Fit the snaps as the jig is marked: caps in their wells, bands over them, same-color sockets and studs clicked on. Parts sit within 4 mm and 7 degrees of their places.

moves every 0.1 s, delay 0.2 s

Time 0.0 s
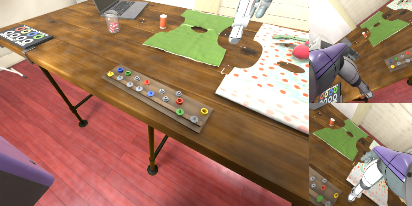C550 R536523316500600500547500589096t515488623i521606624m504606625r487607622e587491254 L436514342500600500454500411096t515512623i521394624m504394625r487393622e387520288 E528550

hold
E490503
E469510
E446517
E436520
E449516
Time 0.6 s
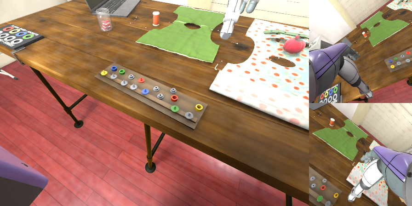C552 R530523318500600500540500592096t515488623i521606624m504606625r487607622e585491260 L429513337500600500460500408096t515512623i521394624m504394625r487393622e383520280 E524551

hold
hold
hold
hold
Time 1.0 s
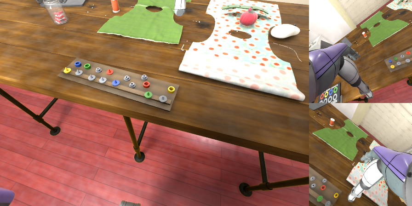C555 R512522323500600500521500598096t515488623i521606624m504606625r487607622e578490278 L409512322500600500480500402096t515512623i521394624m504394625r487393622e376519256 E512555

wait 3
R500501500 L500501500
Re501498500 Le499500499
Re501495500 Le499499499
Re502492500 Le499498498
Re502491500 Le499498498
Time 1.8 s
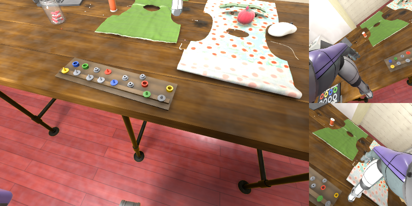C556 R511522324500600500520500598096t515488623i521606624m504606625r487607622e578490278 L408513321500600500480500402096t515512623i521394624m504394625r487393622e376519255 E511555

Re502491500 Le499498497
Re502491500 Le499498497
Re502491500 Le500498498
R500500500e501492499 L500500500e500498498
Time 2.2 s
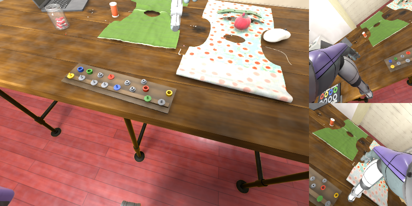C556 R512529325500600500520500598096t515488623i521606624m504606625r487607622e579494280 L409520323500600500480500402096t515512623i521394624m504394625r487393622e376525256 E511555

R500500500e501493499 Le500498499
Re501496500
hold
hold
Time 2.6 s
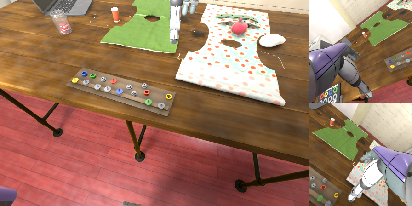C556 R512535327500600500520500598096t515488623i521606624m504606625r487607622e580496281 L409526324500600500480500402096t515512623i521394624m504394625r487393622e376530256 E511555

hold
hold
hold
B501503501
B502508504
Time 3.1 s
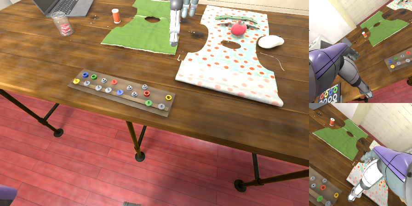C556 R512536327500600500520500598096t515488623i521606624m504606625r487607622e580497281 L409527324500600500480500402096t515512623i521394624m504394625r487393622e376532256 E511555

B503513506
B503517508
B504521510
B506526512
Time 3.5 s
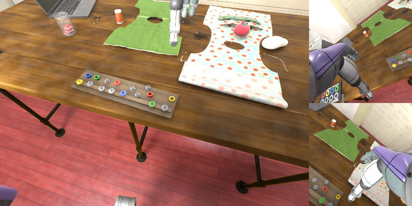C556 R512536327500600500520500598096t515488623i521606624m504606625r487607622e579497282 L409527324500600500480500402096t515512623i521394624m504394625r487393622e376532257 E511555

B507529514
B507532515
B507534516
B507536517
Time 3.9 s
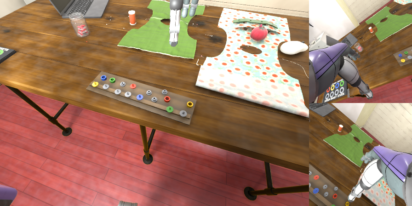C556 R512536327500600500520500598096t515488623i521606624m504606625r487607622e580497281 L409527324500600500480500402096t515512623i521394624m504394625r487393622e376532256 E511555

B507537518
B508537518
B508536517
B507535516
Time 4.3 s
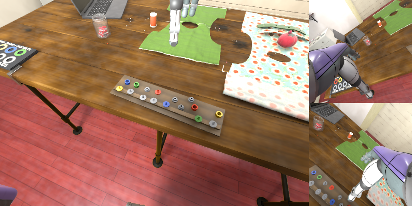C556 R512536327500600500520500598096t515488623i521606624m504606625r487607622e577497283 L409527324500600500480500402096t515512623i521394624m504394625r487393622e374532257 E511555

B506533515
B506531515
B506528514
B505524511
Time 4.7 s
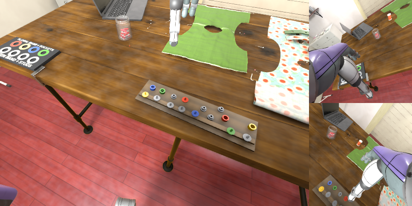C556 R512536327500600500520500598096t515488623i521606624m504606625r487607622e580497281 L409527324500600500480500402096t515512623i521394624m504394625r487393622e376532256 E511555

B505519509
B504515507
B502510505
B501505503
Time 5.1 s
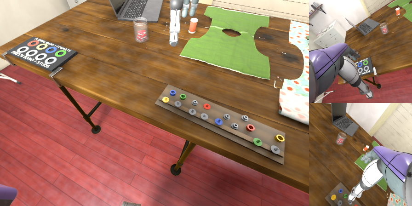C556 R512536327500600500520500598096t515488623i521606624m504606625r487607622e580497281 L409527324500600500480500402096t515512623i521394624m504394625r487393622e376532256 E511555

hold
hold
hold
hold
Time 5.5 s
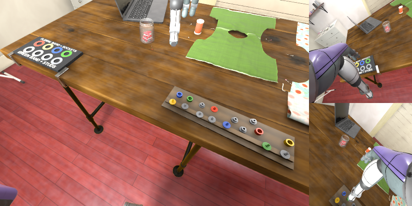C556 R512536327500600500520500598096t515488623i521606624m504606625r487607622e580497281 L409527324500600500480500402096t515512623i521394624m504394625r487393622e376532257 E511555

hold
Lm500501500
Li498500500m500515500r500508501
Li496500500m500547485r500538496
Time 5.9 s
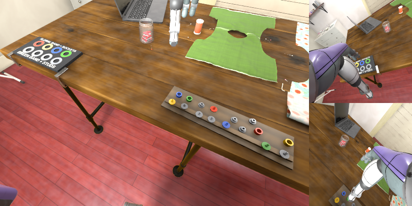C556 R512536327500600500520500598096t515488623i521606624m504606625r487607622e580497281 L409527324500600500480500402096t515512623i521394624m504394625r487393622e376532257 E511555

Li495500500m501555465r502563471
Lm502541453r502553450
Li498500500m502517465r503526455
Lr501504474
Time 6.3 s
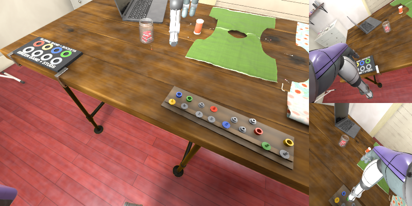C556 R512536327500600500520500598096t515488623i521606624m504606625r487607622e580497281 L409527324500600500480500402076t515512623i517395624m505447600r488448605e376532256 E511555

hold
Lr500499495
R501498503 L501503499t500495501i500505501m500500499
R502495509 L502509498500501500500t500489501i500511501r500500499
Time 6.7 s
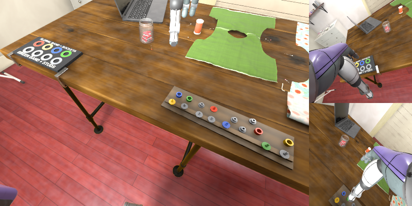C556 R512536327500600500520500598096t515488623i521606624m504606625r487607622e580497281 L409527324500600500480500402072t515512623i515395624m506457575r490460568e376532256 E511555

R507490517 L506519496500502500500t500488501i500512501
R514484524 L512530494500504500500t500489499i500513495
R525481524 L519537494500506500500t500490494i500513487
R537479519 L526541494500507500500t500488486i500513483
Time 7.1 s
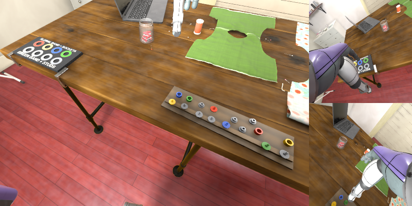C556 R514533332500600500520500598096t515488623i521606624m504606625r487607622e580496281 L411533323500600500478500402054t515501624i515407625m506457574r490460566e377536256 E511555

R546480510 L531541496500508499500t501489484i501510488
R550483501 L536539498500509499500t501491488i502510495
R551485495 L539535500501510499500t501489494i501510499
R550486492 L541532502501511499500t500490498i501512500
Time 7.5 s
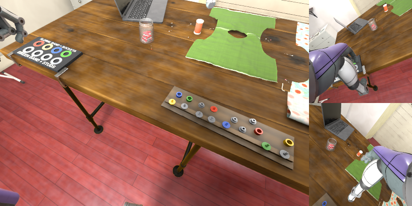C556 R528525339500600500520500598096t515488623i521606624m504606625r487607622e587496277 L421548321500600500469500405032t516487612i516423609m506457574r490460566e379550254 E511555

R550487492 L543529504500511499500t501489500i501511500
R550488492 L545525504500511499500i501505500
R544489493 L541519504501511499500t501495500i501504500e494465512
R534491495 L532513503501509499500t500494500i500502500e495460512
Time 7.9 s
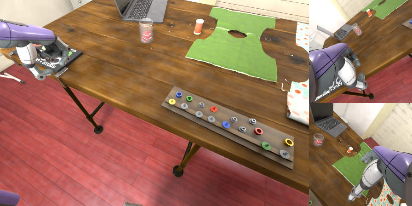C556 R553519336500600500520500598096t515488623i521606624m504606625r487607622e600498267 L441564322501600500453501412011t517473607i518438608m506457574r490460566e379551255 E511555

R525493496 L523509503501506499500t499502499i500504499e500478513
R523494496 L522508503501505499500t500495496i501510495m500500498r500500498e508509518
R528492496 L528508503501507499500t500498500i500501500m500499500r500500499
R538490495 L539510503500510499500i499497501m500500501r500500501
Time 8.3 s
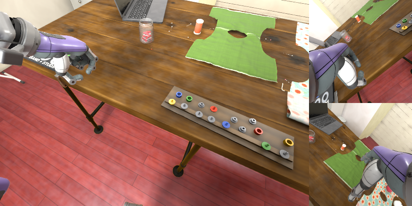C556 R566515334500600500520500598096t515488623i521606624m504606625r487607622e607500259 L453570323501600501443501418005t517468607i518441608m506457574r490460566e378537261 E511555

R548488493e512501479 L548511503500512499500r500500501
R550487491 L551510501501512500500
R550488488 L552508499501513500500t500499500
R547492482 L551506499501513499500
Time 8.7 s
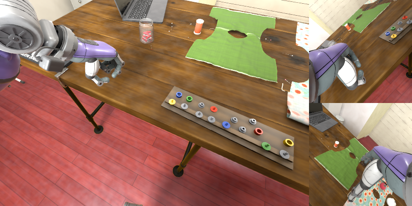C556 R585510331500600500520500598096t515488623i521606624m504606625r487607622e611501252 L472575324503600501430503428002t517466607i518441608m506457574r490460566e389555274 E511555

R540498475 L550505498501513499500
R528505468 L552504495501513499500
R514510467 L552502493501513499500
R504510475 L551501493501513499500
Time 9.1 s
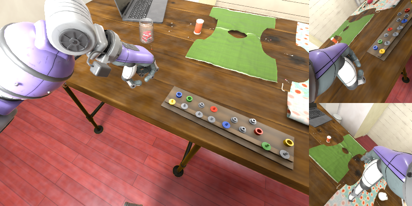C556 R602507323499600500520500598096t515488623i521606624m504606625r487607622e617504242 L492577323504600502419504442002t517465607i518441608m506457574r490460566e408565289 E511555

R500507485 L551500492500514499500
L551499489500513499500
R500501499 L550498486501513499500
L548497483501513499500
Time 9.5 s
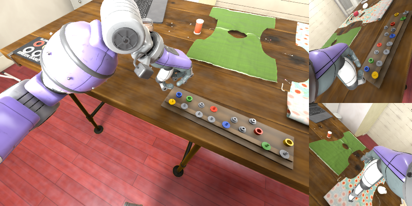C556 R606511312500600500520500598096t515488623i521606624m504606625r487607622e621509233 L517578320505600501408505462002t517465607i518441608m506457574r490460566e427569298 E511555

L545499482501512499500
L540506481500511499500
L529512485500509499500
L516516491
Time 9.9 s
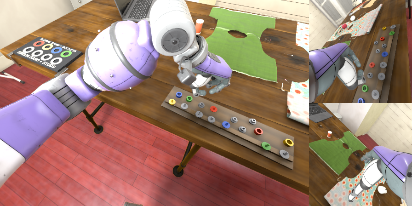C556 R606512312500600500520500598096t515488623i521606624m504606625r487607622e621509233 L538577312505600501402506480002t517465607i518441608m506457574r490460566e446568303 E511555

L504513497500502499500
L499506499
L499502500
hold
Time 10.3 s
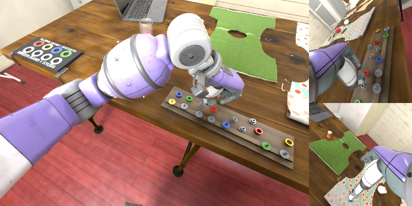C556 R606512312500600500520500598096t515488623i521606624m504606625r487607622e621509233 L544583309506600501401506487002t517465607i518441608m506457574r490460566e452571301 E511555

hold
L499505498
L499510497501499499500
L499512498
L499510499
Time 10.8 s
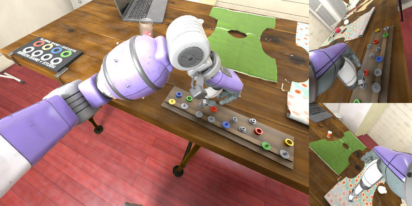C556 R606512312500600500520500598096t515488623i521606624m504606625r487607622e621509233 L544584308507600501401507487002t517465607i518441608m506457574r490460566e451572301 E511555

L500508500
L500505500
L500503500t500501500
hold
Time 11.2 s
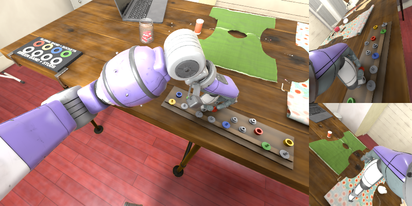C556 R606512312500600500520500598096t515488623i521606624m504606625r487607622e621509233 L544588308508600502401508486001t517465606i518441608m506457574r490460566e449574299 E511555

hold
L500501500i500500501
L499500500t500499502i500502501
Lt500497501i500504501
Li500505500
Lt500497500i500503500
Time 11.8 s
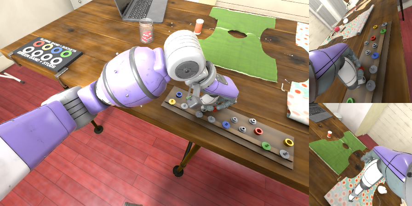C556 R606512312500600500520500598096t515488623i521606624m504606625r487607622e621509233 L543588308508600502401508486000t517464606i518442608m506457574r490460566e449574299 E511555

Li500499500
Lt500502499i500501499
Li500503499m500500498r500500498
L500500500t500501500m500500497r500500497
